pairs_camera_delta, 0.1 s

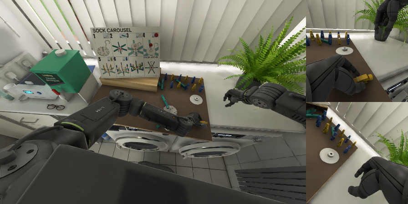R 395 2 552, 0 58 81, 13 -81 58, 15, tips 12 20 104, 13 58 105, 5 37 63, -8 34 55, -18 33 50. L 277 114 589, 70 50 50, -16 80 -58, 9, tips 13 -24 105, 13 -55 105, 5 -36 62, -8 -34 56, -18 -32 50. Base. Head 13 54. Camera 574, 0 -58 -81

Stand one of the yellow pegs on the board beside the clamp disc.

R: position x=+0 y=+0 z=+0 grip=+1 thumb thumb_x=+0 thumb_y=+0 thumb_z=+0 index index_x=+0 index_y=+1 index_z=+0 middle middle_x=+0 middle_y=+1 middle_z=-1 little little_x=+0 little_y=+0 little_z=+0 | L: position x=+0 y=+3 z=+4 rotation rx=+0.0 ry=-0.1 rz=+0.0 grip=-6 thumb thumb_x=+0 thumb_y=-4 thumb_z=+0 index index_x=+0 index_y=+4 index_z=+0 middle middle_x=+0 middle_y=+0 middle_z=-1 little little_x=-1 little_y=+0 little_z=+0 | base forward=+0 left=+0 turn_left=+0.0
